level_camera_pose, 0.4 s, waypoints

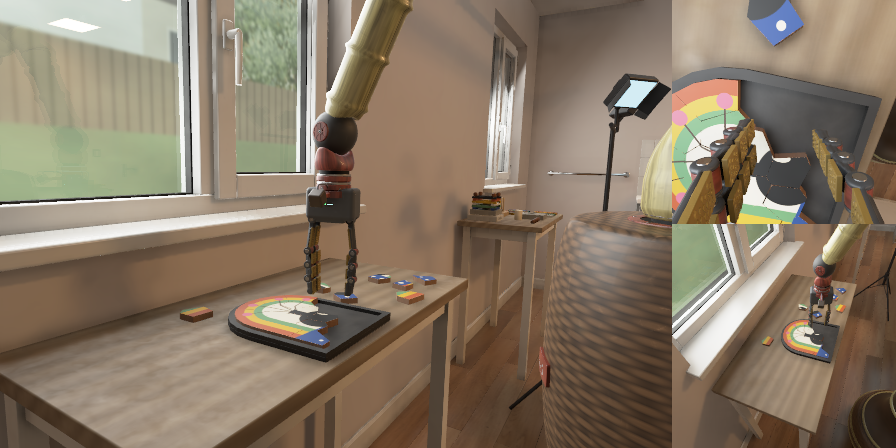R -4 220 823, -1 100 0, 96 1 -29, 55. Camera 289, 0 13 99, 100 -2 0
R499555456499600500596501471055

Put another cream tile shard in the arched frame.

R506557479500600500595500530055
